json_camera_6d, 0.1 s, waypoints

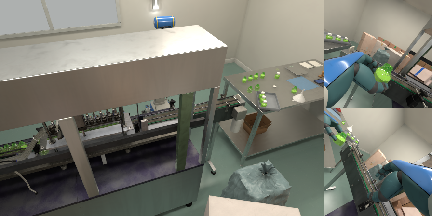R 97 -342 2084, 19 90 38, 77 10 -64, 52, tips 15 13 124, 21 80 125, 4 80 125. L 388 -341 2212, -57 74 -36, -80 -38 47, 42, tips 16 -16 124, 22 -73 125, 5 -73 125. Base. Camera 2236, 0 -77 -63
{"right": {"position": [0.097, -0.342, 2.084], "rotation": [0.614, -0.416, 0.671, 0.765, 0.104, -0.635], "gripper": 0.052, "thumb": [0.015, 0.013, 0.124], "index": [0.021, 0.080, 0.125], "middle": [0.004, 0.080, 0.125]}, "left": {"position": [0.388, -0.341, 2.212], "rotation": [-0.208, -0.557, -0.804, -0.796, -0.381, 0.470], "gripper": 0.042, "thumb": [0.016, -0.016, 0.124], "index": [0.022, -0.073, 0.125], "middle": [0.005, -0.073, 0.125]}, "base": [0.000, 0.000, 0.000]}

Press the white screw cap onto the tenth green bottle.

{"right": {"position": [0.097, -0.342, 2.084], "rotation": [0.616, -0.412, 0.671, 0.765, 0.110, -0.635], "gripper": 0.052, "thumb": [0.015, 0.013, 0.124], "index": [0.022, 0.080, 0.125], "middle": [0.004, 0.080, 0.125]}, "left": {"position": [0.388, -0.341, 2.212], "rotation": [-0.208, -0.557, -0.804, -0.796, -0.381, 0.470], "gripper": 0.027, "thumb": [0.019, -0.048, 0.115], "index": [0.020, -0.049, 0.119], "middle": [0.004, -0.066, 0.122]}, "base": [-0.021, 0.108, 0.000]}
